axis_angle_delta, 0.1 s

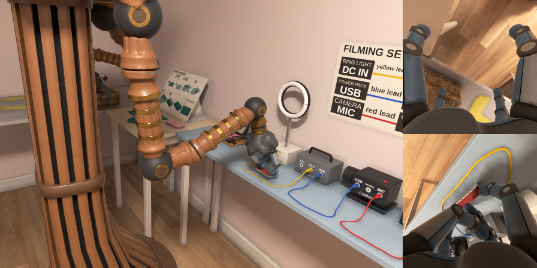R 611 -205 43, 34 4 -94, 93 11 34, 0, tips 0 32 117, 40 0 180, 0 -6 152, -40 -2 181. L 72 831 107, 0 0 -100, 0 -100 0, 195, tips 0 110 179, 110 0 179, 0 -110 179, -110 0 179. Camera -146 -1084 599, 43 83 -35, 90 -44 5

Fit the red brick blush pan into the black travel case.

right position: 0.0 0.0 0.6; gripper: 0.1; thumb: 0.0 0.0 0.1; index: -0.6 0.0 -0.2; middle: 0.0 -0.3 -0.2; ring: 0.7 0.0 -0.2
left position: 0.0 0.0 0.0
